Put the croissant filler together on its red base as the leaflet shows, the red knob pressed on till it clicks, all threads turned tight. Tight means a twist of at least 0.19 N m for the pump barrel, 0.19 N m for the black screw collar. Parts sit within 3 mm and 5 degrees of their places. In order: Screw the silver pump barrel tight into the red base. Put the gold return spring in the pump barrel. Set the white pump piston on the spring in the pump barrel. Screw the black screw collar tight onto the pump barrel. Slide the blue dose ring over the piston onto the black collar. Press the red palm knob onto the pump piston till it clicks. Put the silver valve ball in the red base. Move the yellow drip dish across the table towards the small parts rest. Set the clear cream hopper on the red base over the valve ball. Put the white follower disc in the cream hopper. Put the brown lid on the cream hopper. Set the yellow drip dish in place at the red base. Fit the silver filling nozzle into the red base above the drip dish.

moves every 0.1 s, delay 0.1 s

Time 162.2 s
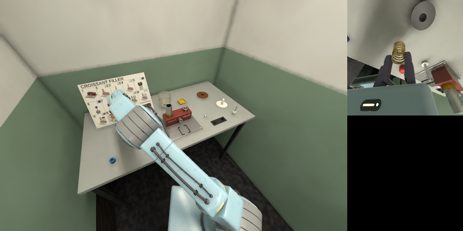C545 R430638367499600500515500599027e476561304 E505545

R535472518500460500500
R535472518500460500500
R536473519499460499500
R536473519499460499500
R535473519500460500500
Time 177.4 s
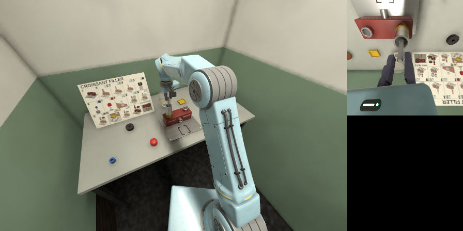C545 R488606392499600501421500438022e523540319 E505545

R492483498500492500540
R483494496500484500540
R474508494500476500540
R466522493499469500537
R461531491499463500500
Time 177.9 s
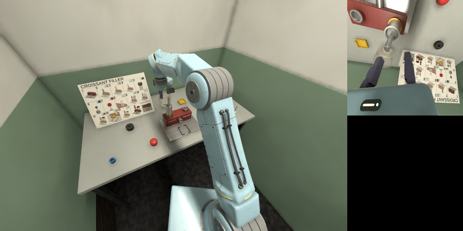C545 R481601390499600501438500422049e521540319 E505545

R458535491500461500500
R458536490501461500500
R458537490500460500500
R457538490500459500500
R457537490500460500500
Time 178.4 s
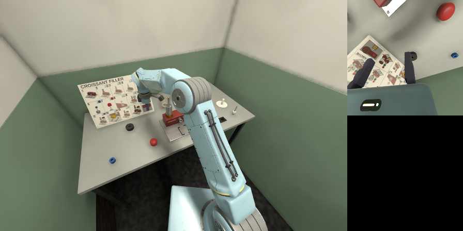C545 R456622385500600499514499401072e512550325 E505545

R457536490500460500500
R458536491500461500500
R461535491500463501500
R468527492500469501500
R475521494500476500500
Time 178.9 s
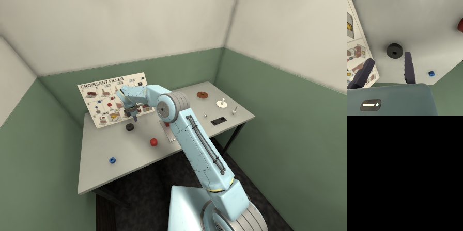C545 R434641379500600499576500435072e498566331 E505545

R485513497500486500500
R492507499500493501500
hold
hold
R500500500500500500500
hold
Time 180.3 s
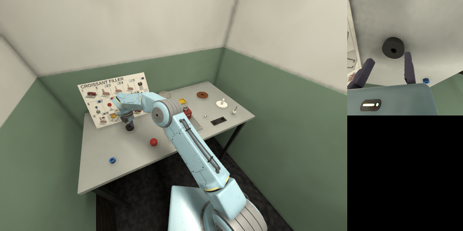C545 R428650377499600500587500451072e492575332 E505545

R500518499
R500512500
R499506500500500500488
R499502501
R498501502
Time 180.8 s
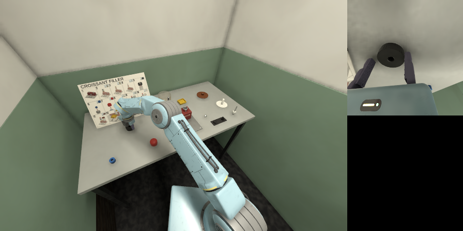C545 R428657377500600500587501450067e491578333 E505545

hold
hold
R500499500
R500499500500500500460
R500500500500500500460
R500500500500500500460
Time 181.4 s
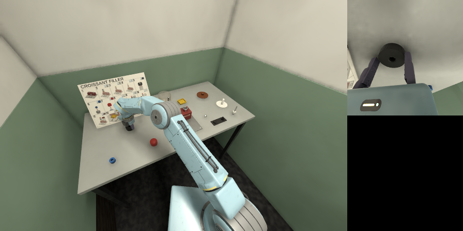C545 R427657377500600500587500450057e491579333 E505545

R500500500500500500460
R500500500500500500490
R500500500500500500490
R500500500500500500490
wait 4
R500498500
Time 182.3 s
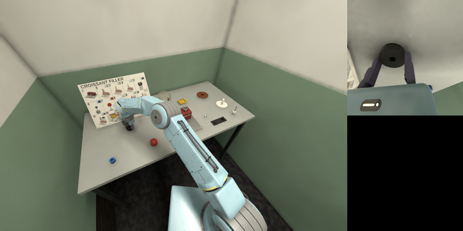C545 R427657377500600500587500450052e491579333 E505545

R500496500
R500490500
R500483500
R501474500
R503468500
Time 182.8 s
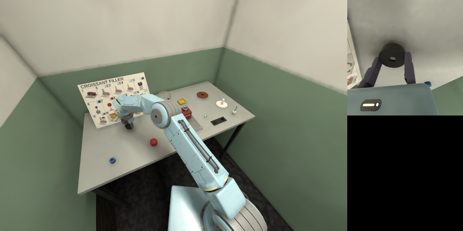C545 R427651377500600500587501450052e491577332 E505545

R509464502500501500500
R516463504
R525463506499502500500
R531463508
R536463509500502500500
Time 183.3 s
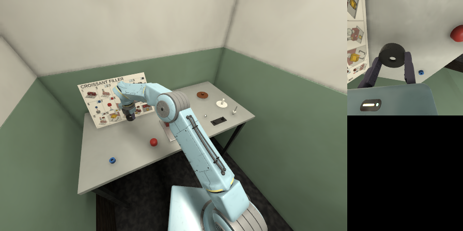C545 R436632379499600500586501449052e498565330 E505545

R540462509500502499500
R541464508500503499500
R542466508500503500500
R542467508500502500500
R543467508500502500500
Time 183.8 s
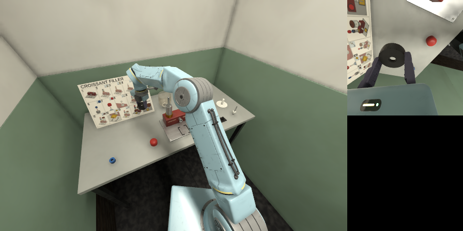C545 R455614384500600501584501445052e513551327 E505545

R543468508500503499500
R544469508500503499500
R543474508500503500500
R542481508
R536488507499502500500
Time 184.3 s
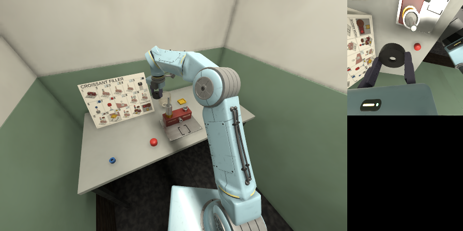C545 R481596389500600501581501441052e527541322 E505545

R528494506
R518498504
R509499502
hold
R501500500
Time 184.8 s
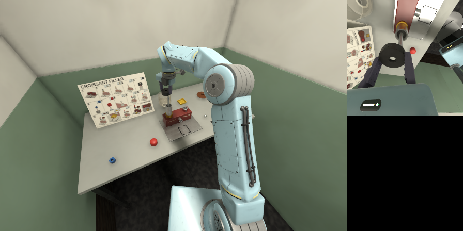C545 R492594391500600500580500440052e534538321 E505545

hold
hold
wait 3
R502502499
R505505497501500499500
R506508496
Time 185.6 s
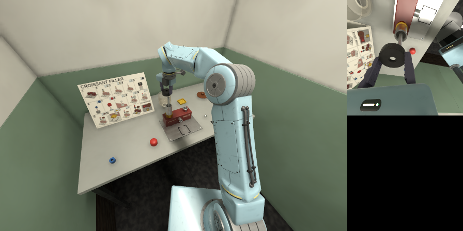C545 R493594391500600500580500440052e534538320 E505545

R506510496
R504511498
R502509499
R500506499
R500504500
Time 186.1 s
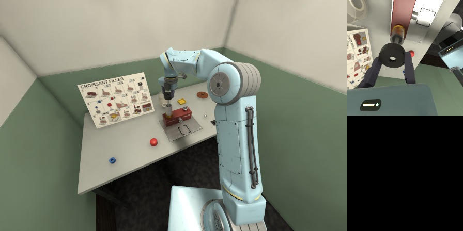C545 R495599389501600501580500440052e536537319 E505545

hold
hold
hold
R500502500
R500505500
R500511500
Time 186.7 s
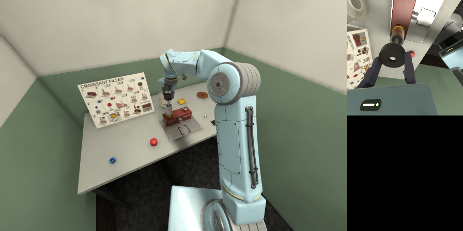C545 R495601389501600501580500440052e536537319 E505545

R500517500
R500521500500501501500
R500521500
R500520499
R500519499
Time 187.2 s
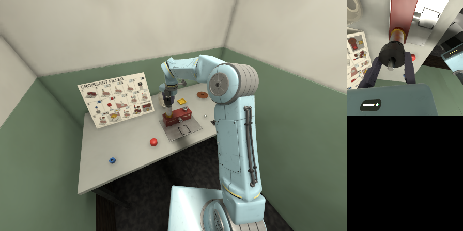C545 R495610389500600501579501439052e536538321 E505545

R500515500
R500510500
R500505500
R500503500
R500501500
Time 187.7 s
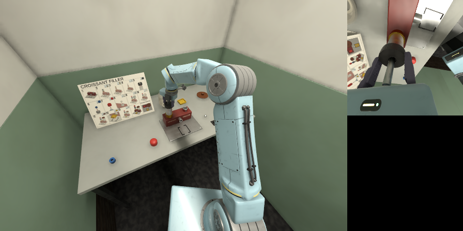C545 R495616389500600501579501439052e536540323 E505545

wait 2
R498501498499511500500
R496501496499525501500
R493501495499538501500
R491501495500546501500
R489501497500551500500
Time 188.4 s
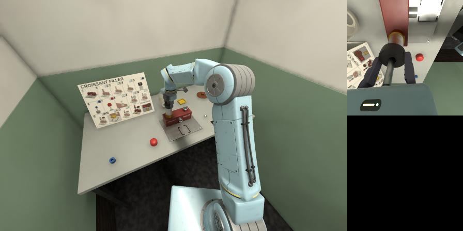C545 R494616388500600500562501422052e534539321 E505545

R488501498500554500500
R487501501500555500500
R488501503500554500500
R489501506500555500500
R490500508500556500500
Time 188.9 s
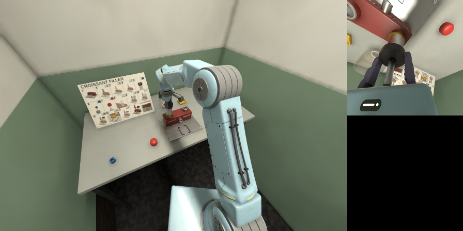C545 R487616387499600500461500408052e525539319 E505545

R491500510500557500500
R493500512500556500500
R496500513500556500500
R499500513500556500500
R501500513500557500500
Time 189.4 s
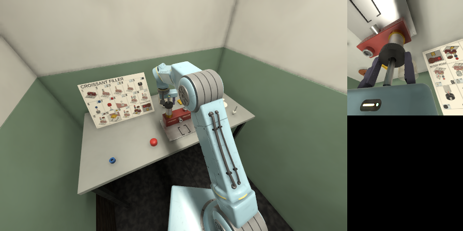C545 R483617392499600500401499488052e516544320 E505545

R504500513500556500500
R506500511500557500500
R508500510500555500500
R510500508500556500500
R511500505500556499500
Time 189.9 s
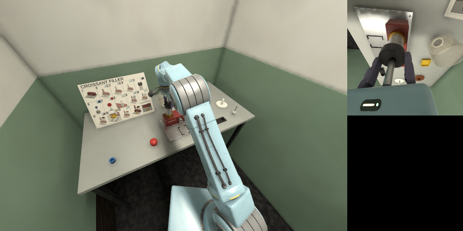C545 R486617399499600500441500581052e509548322 E505545

R512500503500557499500
R512500500500556500500e487503495
R512500497500556500500
R511500495499556500500
R509500492499557500500
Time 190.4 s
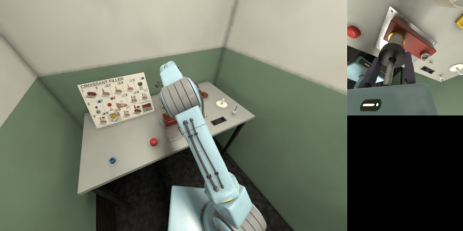C545 R492617400499600500531500595052e503549319 E505545

R507500490499557500500
R505500489499557500500
R503500488499557501500
R500500489499549501500
R499500492499538501500
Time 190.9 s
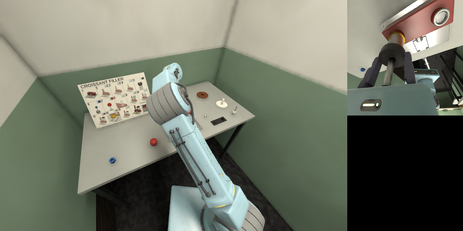C545 R497617394500600500600500509052e494550313 E505545

R499500495500523501500
R499499498500510501500
hold
hold
R500500500500500500500
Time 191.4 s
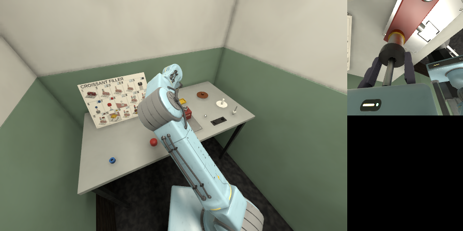C545 R496617391500600500596500471052e490552311 E505545

hold
hold
hold
R500500500500500500513
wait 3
R500500500500498500500
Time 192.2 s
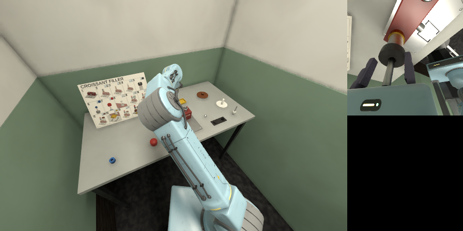C545 R496617391500600500596500471065e490552311 E505545

R501500502500490501500
R503500505500479501500
R503500510500464500500
R500499513500452500500
R497500513500448500500
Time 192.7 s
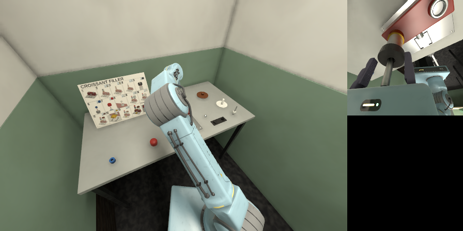C545 R497617394500600500599500513065e494551313 E505545

R495500512500447500500
R492499511500447501500
R490499510500446501500
R488500507501446500500
R486500504501447500500
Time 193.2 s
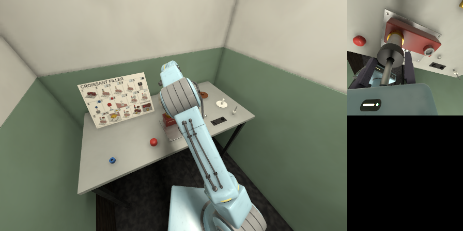C545 R493617400499600500542500591065e504550320 E505545

R486500501500447500500
R486500499500446500500
R487500496500447500500
R488499493500446500500
R490500491500446500500
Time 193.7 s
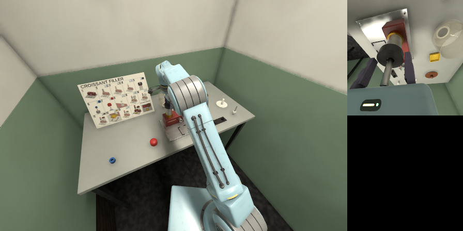C545 R486617400499600500446499584065e509549323 E505545

R491500489500446500500
R494500488500447500500
R496500486500446500500
R500500486500447500500
R502500486500446500500
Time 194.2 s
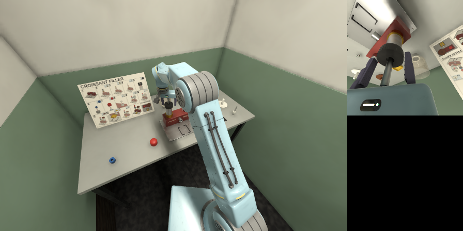C545 R482617393499600500400499498065e514545321 E505545

R505500487500447500500
R507500489500447500500
R510500490500447500500
R512500492500446500500
R513500494500446500500
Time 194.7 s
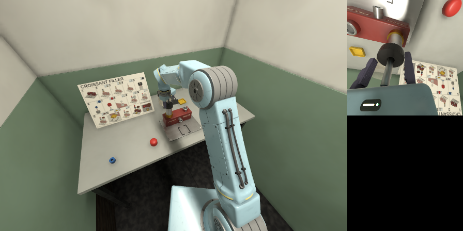C545 R486617387499600500448500415065e523540319 E505545

R513500497500446500500
R513499500500447500500
R513500502500449500500
R513501505500449500500
R511500507500449500500
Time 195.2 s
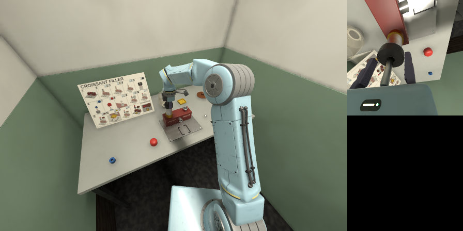C545 R493616386500600500544500410065e533538320 E505545

R509500510499450500500
R507500511499451500500
R505501510500456500500
R503500508500465501500
R501500506500478500495
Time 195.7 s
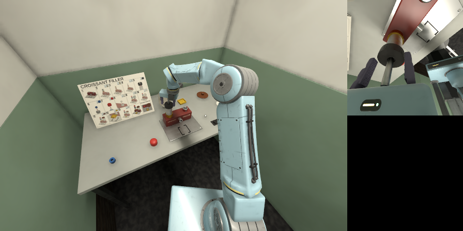C545 R497616391500600500597501477065e541542326 E505545

R499500504500490500500
R496500500500498500460
R498500500500500500460
R499500500500500500460
R499500500500500500490
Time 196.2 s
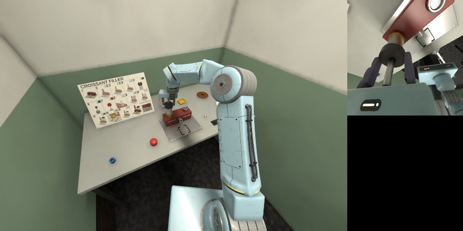C545 R497616393499600500600501491053e541543327 E505545

R500500500500500500490
R500500500500500500490
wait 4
R499500497500511500500
R498500494500524500500
R496500492500537500500
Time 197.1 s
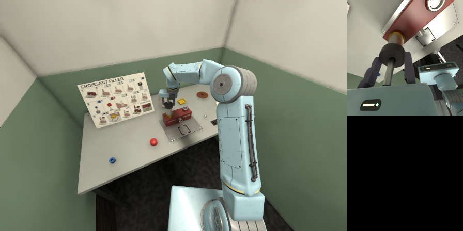C545 R497616392499600500599501485052e541543327 E505545

R495500490500546500500
R492500490500551500500
R491500492500551500500
R489500494500552500500
R488500496500552500500
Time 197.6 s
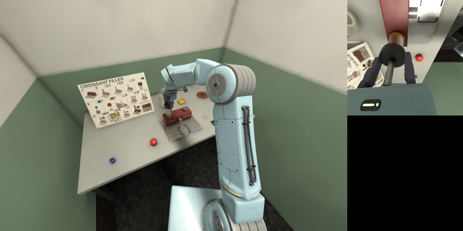C545 R494616388499600500555500416052e535539322 E505545

R487500499500552500500
R487500501500553500500
R487500504500553500500
R488500506500553500500
R489499508500554500500e478506499
